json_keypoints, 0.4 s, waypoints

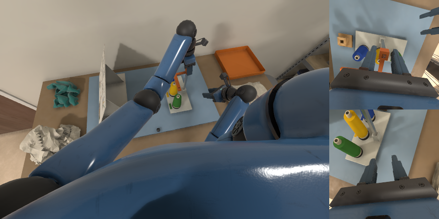R 395 -363 172, 59 25 -77, 38 -92 0, 38. L 523 -276 254, -3 -20 -98, -100 6 1, 38. Base. Camera 88 -17 790, 40 -11 -91, -27 -96 0
{"right": {"points": [324.0, -392.8, 263.9, 383.9, -336.3, 171.9, 406.2, -390.2, 171.7]}, "left": {"points": [526.5, -251.6, 372.0, 494.2, -274.0, 254.9, 552.4, -277.7, 254.1]}, "base": [0.0, 0.0, 0.000]}

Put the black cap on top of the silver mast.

{"right": {"points": [323.9, -392.6, 264.0, 383.8, -336.1, 172.0, 406.1, -390.0, 171.9]}, "left": {"points": [522.1, -202.9, 396.5, 497.1, -238.3, 280.8, 555.4, -239.5, 283.3]}}
